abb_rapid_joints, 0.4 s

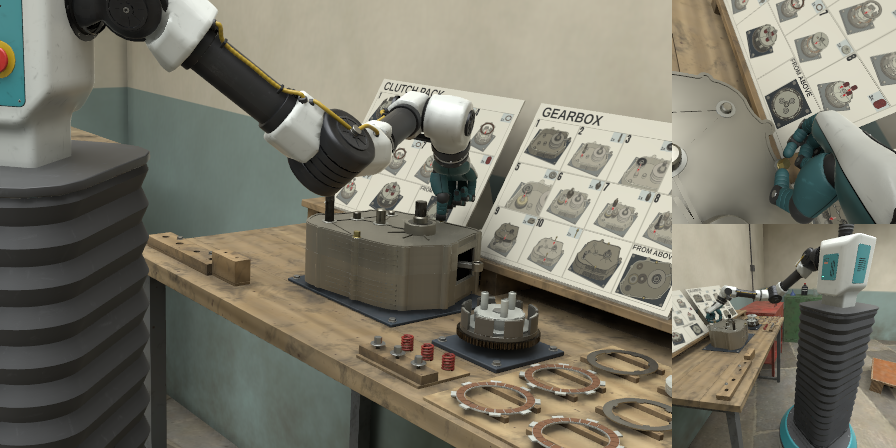R joints 19 46 77 50 -63 -12, 502 -541 120, -1 -1 -100, 100 2 -1, 5, tips 17 32 107, 18 62 108, 6 43 73, -10 40 65, -21 40 59. Torso joints 453. Base. Camera -1283 -744 534, 95 21 -23, 22 -97 3
MoveAbsJ [19.0,45.9,76.5,50.0,-63.2,-12.3], vmax, fine, tool0;
g_MoveTo 5.3;
Set_thumb [16.9,32.2,106.7];
Set_index [17.8,62.1,107.7];
Set_middle [6.2,42.9,73.1];
Set_ring [-10.0,39.8,64.5];
Set_little [-21.5,39.8,58.7];
Set_torso [453.2];
Set_base [0.0,0.0,0.0];

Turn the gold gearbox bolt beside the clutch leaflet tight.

MoveAbsJ [24.4,46.6,69.1,61.3,-67.6,-33.4], vmax, fine, tool0;
g_MoveTo 5.4;
Set_thumb [16.5,32.2,106.9];
Set_index [17.8,62.2,107.6];
Set_middle [6.0,43.2,74.5];
Set_ring [-10.0,40.0,65.9];
Set_little [-21.4,38.8,59.3];
